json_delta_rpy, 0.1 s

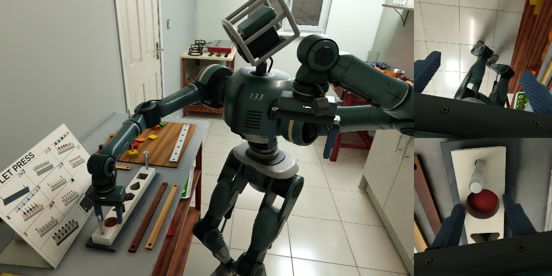R 612 -104 59, 0 1 -100, 71 -70 0, 53. L 336 351 424, 0 0 -100, 50 -86 0, 110. Base. Camera 874 621 740, -61 -64 -47, -74 68 3

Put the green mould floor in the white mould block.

{"right": {"position": {"x": -1.3, "y": -0.9, "z": 5.0}}}
